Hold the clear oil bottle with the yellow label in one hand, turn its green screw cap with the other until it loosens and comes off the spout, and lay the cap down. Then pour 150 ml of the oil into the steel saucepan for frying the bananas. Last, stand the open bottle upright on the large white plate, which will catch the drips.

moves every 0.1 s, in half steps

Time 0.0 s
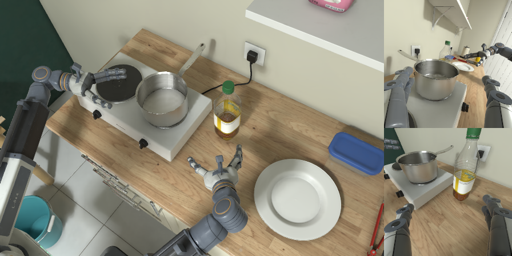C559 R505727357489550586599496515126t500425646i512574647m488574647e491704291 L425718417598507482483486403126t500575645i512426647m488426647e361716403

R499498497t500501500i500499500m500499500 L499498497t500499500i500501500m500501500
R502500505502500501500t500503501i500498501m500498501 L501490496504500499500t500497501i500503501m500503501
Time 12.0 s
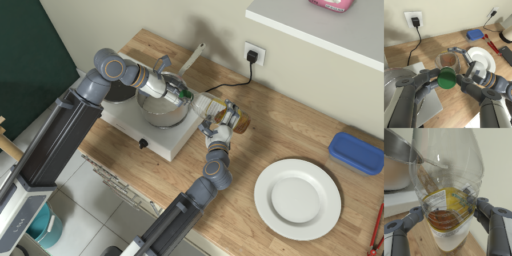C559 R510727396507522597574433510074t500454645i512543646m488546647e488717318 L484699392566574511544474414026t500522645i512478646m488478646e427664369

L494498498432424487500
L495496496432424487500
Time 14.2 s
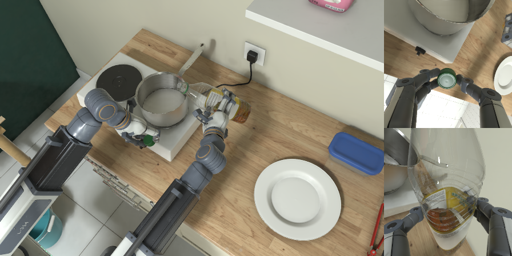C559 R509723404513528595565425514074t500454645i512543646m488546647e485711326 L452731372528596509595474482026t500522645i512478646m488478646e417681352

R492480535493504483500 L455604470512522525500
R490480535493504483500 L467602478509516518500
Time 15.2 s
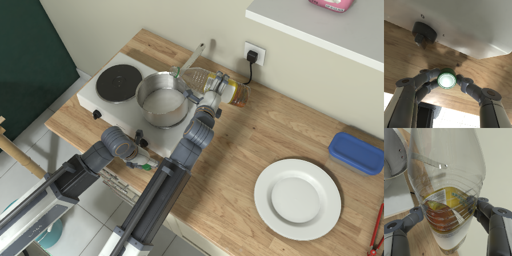C559 R507718416521533592553417518074t500454645i512543646m488546647e480704339 L445765368516598513595488471026t500522645i512478646m488478646e416709345

hold
L499500497
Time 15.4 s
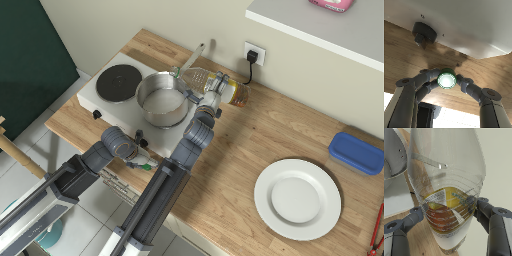C559 R507718416521533592553417518074t500454645i512543646m488546647e480704339 L445765368516598513595488471026t500522645i512478646m488478646e416709345

L499504497
L499506497
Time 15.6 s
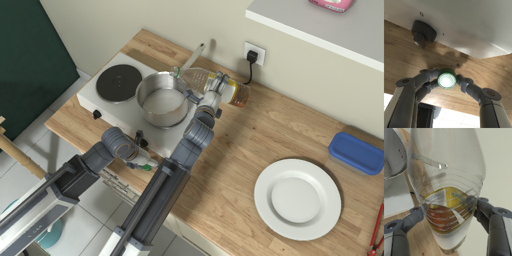C559 R507718416521533592553417518074t500454645i512543646m488546647e480704339 L445766368516598513595488471026t500522645i512478646m488478646e416710344

L498506499
L498508499
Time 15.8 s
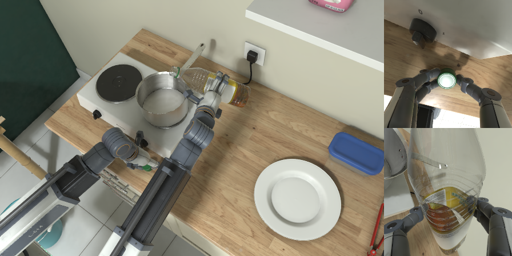C559 R507718416521533592553417518074t500454645i512543646m488546647e480704339 L445767368516598513595488471026t500522645i512478646m488478646e416711344

L498508499
L499508497
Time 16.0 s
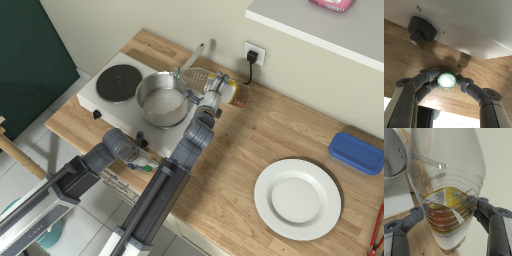C559 R507718416521533592553417518074t500454645i512543646m488546647e480704339 L445768368516598513595488471026t500522645i512478646m488478646e416711345

L499506497
L499496497
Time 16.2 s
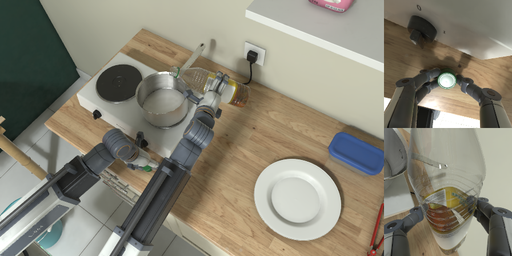C559 R507718415521533592553417518074t500454645i512543646m488546647e480704339 L445768368516598513595489471026t500522645i512478646m488479646e416712344

L499496497
hold
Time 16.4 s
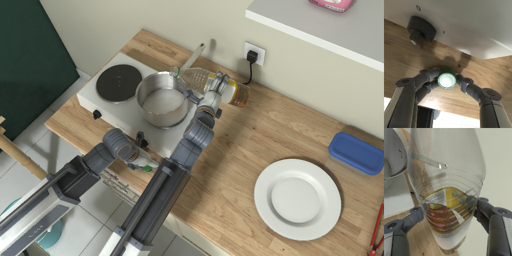C559 R507718416521533592553417518074t500454645i512543646m488546647e480704339 L445768368516598513595488471026t500522645i512478646m488479646e416712344

hold
hold
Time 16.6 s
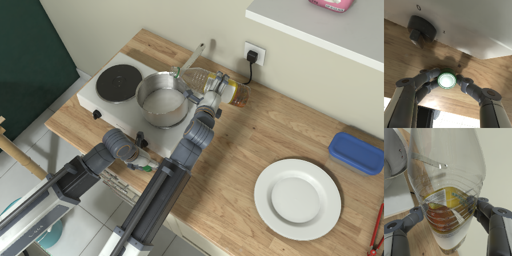C559 R507718415521533592553417518074t500454645i512543646m488546647e480704339 L445768368516598513595488471026t500522645i512478646m488479646e416712344

hold
Lt500479492i500517494m500518493
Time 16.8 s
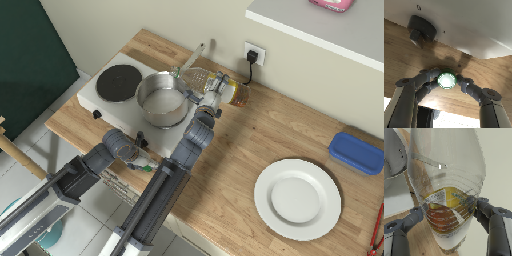C559 R507718415521533592553417518074t500454645i512543646m488546647e480704339 L445768368516598513595488471026t500522645i512478646m488479646e416712344

Lt500494499i500505499m500506499
Lt500501500i500499500m500499500
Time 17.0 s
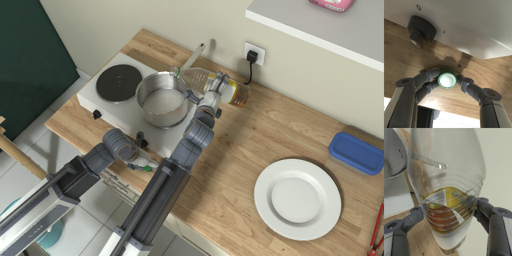C559 R507718415521533592553417518074t500454645i512543646m488546647e480704339 L445768368516598513595488471028t500523646i512478646m488478646e416712344

Lt500502499i500498500m500498500
Lt500502499i500496500m500496500
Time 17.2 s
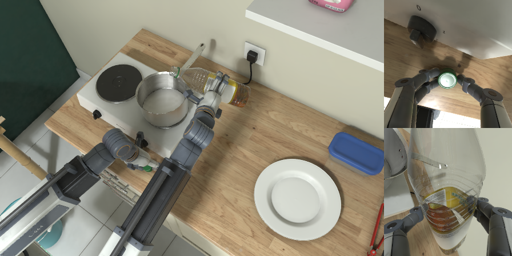C559 R507718415521533592553417518074t500454645i512543646m488546647e480704339 L445768368516598513595488471031t500525645i512476646m488477646e416712344

Lt500503499i500496500m500495500
Lt500507500i500493500m500491500
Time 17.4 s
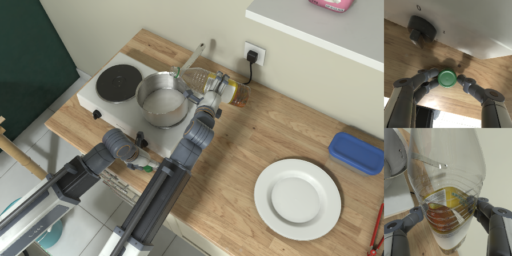C559 R507718415521533592553417518074t500454645i512543646m488546647e480704339 L445768368516598513595488471035t500527645i512474646m488475646e416712344

Lm500491500
Lm500491500
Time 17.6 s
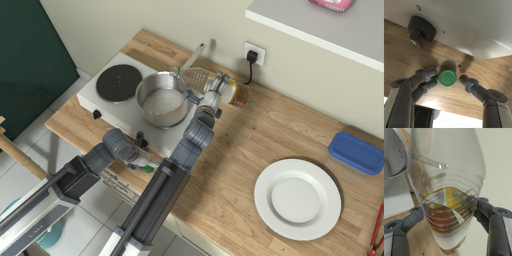C559 R507718415521533592553417518074t500454645i512543646m488546647e480704339 L445768368516598513595488471044t500531645i512470646m488471646e416712344

Lm500492501
hold
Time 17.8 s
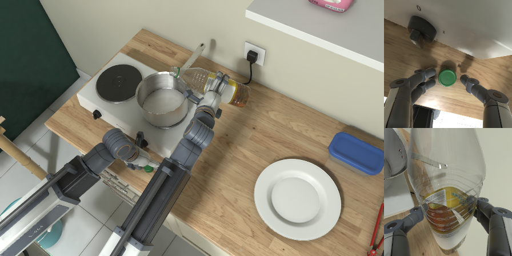C559 R507718415521533592553417518074t500454645i512543646m488546647e480704339 L445767368516598513595488471046t500532645i512469646m488468646e416711344

R498492495501500492500
R496488492499500485500
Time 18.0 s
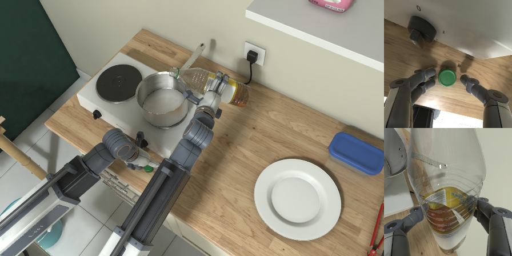C559 R507718415522532592551416518074t500454645i512543646m488546647e479704339 L445767368516598513595488471046t500532645i512469646m488468646e416711344

R492484491498500476500
R492482493498500470500 L498494499
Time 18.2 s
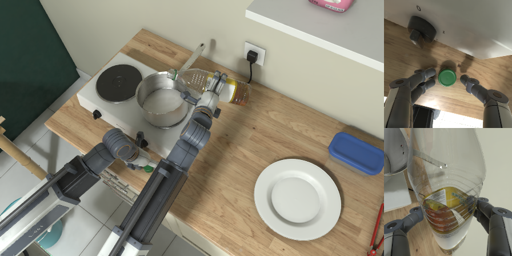C559 R506716414525531592542411518074t500454645i512543646m488546647e478703338 L445767368516598513595489471046t500532645i512469646m488468646e416711344

R491480495499500466500 L496476499m500496501
R492480497499500466500 L497452497501500498500m500500501
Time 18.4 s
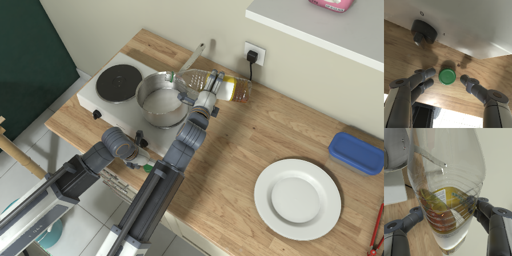C559 R506715414529528591531407519074t500454645i512543646m488546647e475703338 L445764368516598513595488471048t500532645i512469646m488465647e416710345

R491480497499500466500 L499424497505500491500m500503500
R492482497498500470500 L499406497512500485500m500504500
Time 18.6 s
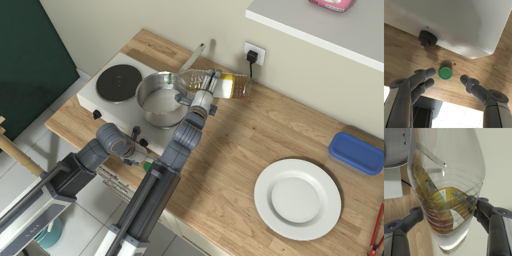C559 R505713414532525591520404520074t500454645i512543646m488546647e473704338 L445756368520597515594485470047t500532645i512469646m488466647e415704344

R494484498498500474500 L495414496517500481500
R499486497499500478500 L495434496519500477500
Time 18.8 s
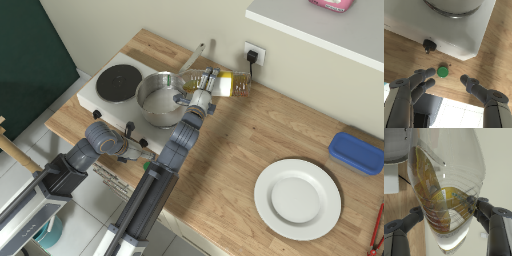C559 R505712414534523591511403520074t500454645i512543646m488546647e471704338 L445747368527594522593480469046t500532645i512469646m488468647e411698341

R499488497501500485500 L496456499516500478500
R499490497499500489500 L498472499512500485500
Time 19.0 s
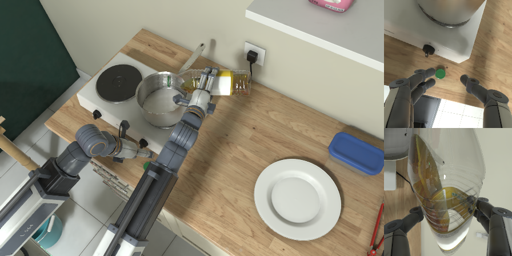C559 R505711414535521591507402520074t500454645i512543646m488546647e471704338 L445743368534590527591475468046t500532645i512469646m488468647e407697337

R499494497500500494500t500535492i500471494m500470495 L499488497507500492500
hold
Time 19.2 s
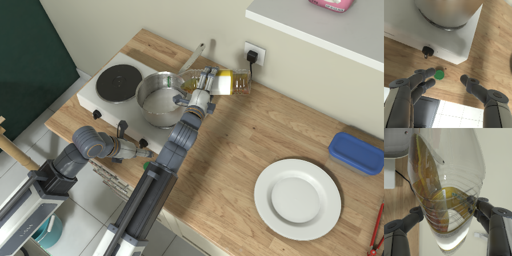C559 R505711414536521591505402520074t500454645i512543646m488546647e470704337 L445742368536589528591474468046t500532645i512469646m488468647e405697336

hold
hold
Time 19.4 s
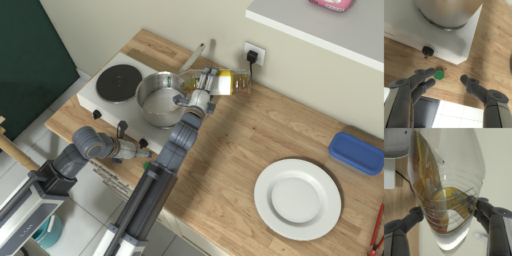C559 R505711414536521591505402520074t500454645i512543646m488546647e470704337 L445742368536589529591474468046t500532645i512469646m488468647e405697336

hold
hold
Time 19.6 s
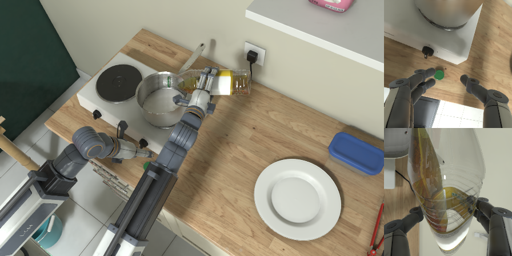C559 R505711414536521591505402520074t500454645i512543646m488546647e470704337 L445742368536589528591474468046t500532645i512469646m488468647e405697336

hold
hold
